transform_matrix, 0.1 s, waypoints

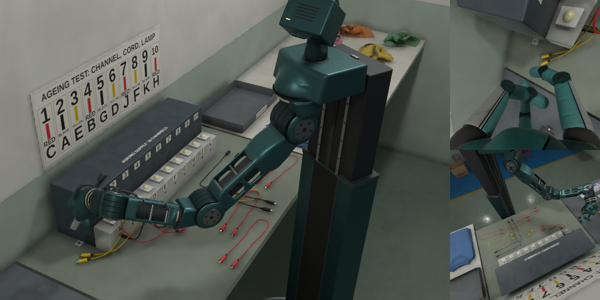R 635 -246 954, 14 -53 -84, -22 81 -55, 27, tips 0 29 107, 16 9 153, -16 9 152. Base. Camera 974 1042 2009, -46 -71 -53, -85 53 3
matrix: -0.965 -0.221 0.141 0.635 -0.262 0.807 -0.529 -0.246 0.003 -0.548 -0.837 0.954; gripper: 0.027; thumb: 0.000 0.029 0.107; index: 0.016 0.009 0.153; middle: -0.016 0.009 0.152
base: 0.000 0.000 0.000

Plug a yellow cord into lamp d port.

matrix: -0.965 -0.222 0.140 0.635 -0.263 0.807 -0.530 -0.246 0.004 -0.548 -0.837 0.937; thumb: 0.000 0.030 0.106; index: 0.016 0.009 0.152; middle: -0.015 0.009 0.152
